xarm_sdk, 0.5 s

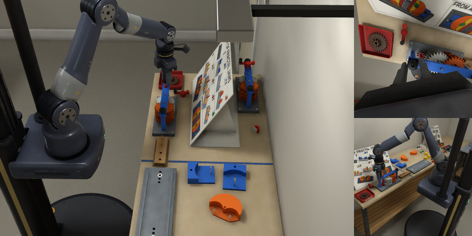R 406 349 925, 0 0 -100, 48 -88 0, 32. Base. Camera 527 -1120 2022, -4 75 -67, 100 4 -2
arm.set_servo_cartesian([405.5, 348.6, 924.7, -179.9, 0.1, 28.7])
arm.set_gripper_position(245)
base.move(0.0, 0.0, 0.0)

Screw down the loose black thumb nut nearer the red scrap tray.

arm.set_servo_cartesian([405.7, 348.4, 925.4, -179.6, -0.1, 29.8])
arm.set_gripper_position(145)
base.move(0.1, 0.0, 0.0)
